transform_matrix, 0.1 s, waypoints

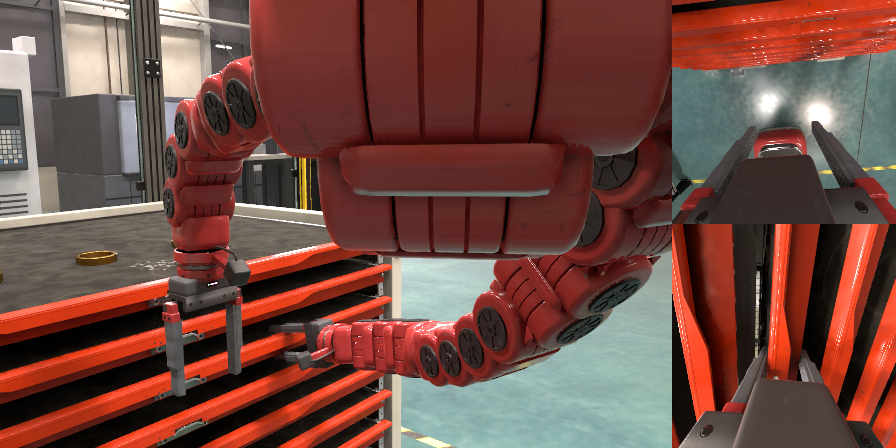R 813 -382 -16, 98 0 -20, -20 0 -98, 40. L 625 -80 64, 0 0 -100, 0 -100 0, 80. Camera -8 376 380, 65 -74 -15, -75 -66 -1
right matrix: 0.001 -0.201 0.980 0.813 -1.000 0.000 0.001 -0.382 0.000 -0.980 -0.201 -0.016; gripper: 0.040
left matrix: 1.000 -0.001 -0.004 0.625 -0.001 -1.000 0.002 -0.080 -0.004 -0.002 -1.000 0.064; gripper: 0.080

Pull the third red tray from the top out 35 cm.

right matrix: 0.004 -0.195 0.981 0.800 -1.000 -0.002 0.004 -0.382 0.001 -0.981 -0.195 -0.017; gripper: 0.030
left matrix: 1.000 -0.001 -0.002 0.624 -0.001 -1.000 0.001 -0.080 -0.002 -0.001 -1.000 0.066
